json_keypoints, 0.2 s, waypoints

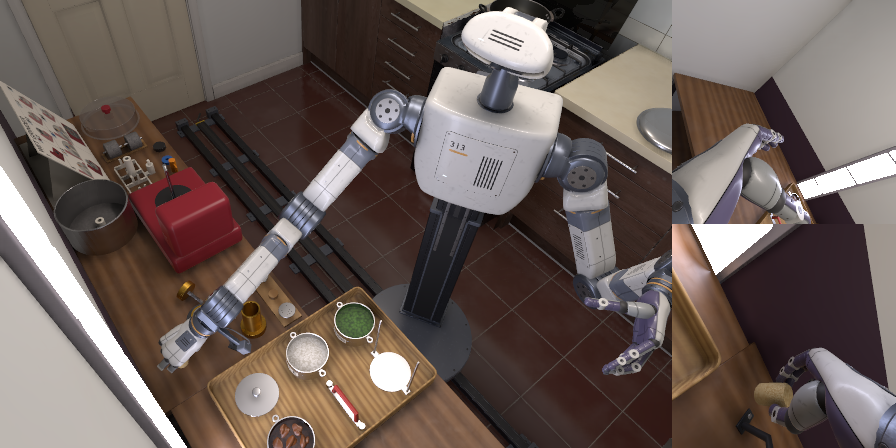R 681 -519 103, -13 -44 -89, 96 -29 0, 29, tips 16 24 124, 24 67 125, 6 68 125, -10 41 60, -21 40 55. L 464 307 461, 45 -88 -13, -86 -47 21, 96, tips 15 12 123, 21 -106 124, 4 -106 125, -13 -107 122, -28 -104 102. Base. Camera 1044 -8 1270, -60 -21 -77, -37 93 4
{"right": {"points": [696.7, -466.1, 209.1, 657.6, -512.1, 102.5, 704.4, -526.1, 102.6], "thumb": [15.6, 23.8, 124.4], "index": [23.6, 67.5, 125.3], "middle": [6.3, 67.8, 124.7], "ring": [-9.6, 41.3, 60.3], "little": [-21.2, 40.3, 54.6]}, "left": {"points": [410.0, 412.8, 476.2, 414.5, 279.6, 473.1, 514.0, 334.1, 449.0], "thumb": [15.0, 12.0, 123.1], "index": [21.1, -105.6, 124.2], "middle": [4.0, -106.2, 125.3], "ring": [-12.6, -106.9, 121.5], "little": [-28.2, -104.4, 102.2]}, "base": [0.0, 0.0, 0.000]}

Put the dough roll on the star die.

{"right": {"points": [662.3, -465.1, 254.9, 638.9, -516.3, 147.6, 672.1, -520.5, 147.6], "thumb": [15.6, 29.7, 123.4], "index": [23.0, 63.7, 124.6], "middle": [6.2, 66.1, 124.2], "ring": [-9.6, 41.2, 59.8], "little": [-21.2, 40.3, 53.6]}, "left": {"points": [409.4, 412.4, 476.5, 414.0, 279.3, 473.4, 513.5, 333.8, 449.4]}, "base": [-0.2, -0.2, 0.000]}
